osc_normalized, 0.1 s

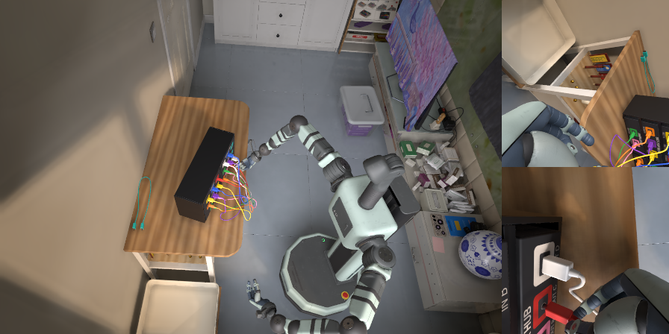R 463 -547 44, 97 20 -13, -10 -17 -98, 0, tips 12 33 104, 13 49 105, 6 37 58, -8 34 51. L 557 135 187, -1 -98 18, -50 16 85, 15, tips 12 -20 105, 13 -59 106, 6 -37 62, -8 -34 55. Base. Camera 733 476 1658, -18 -52 -83, -97 25 5

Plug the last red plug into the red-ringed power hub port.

[-0.006, -0.019, 0.014, 0.012, 0.016, 0.028, 1.00, 0.000, 0.000, 0.000, 0.000, 0.000, 0.000, 0.000, 0.000, 0.000, 0.000, 0.000, 0.000, 0.000, 0.000, 0.000, 0.000, 0.000, 0.000, 0.62, 0.000, 0.000, 0.000, 0.000, 0.000, 0.000, 0.000, 0.000, 0.000, 0.000, 0.000, 0.000, 0.000, 0.000, 0.000]
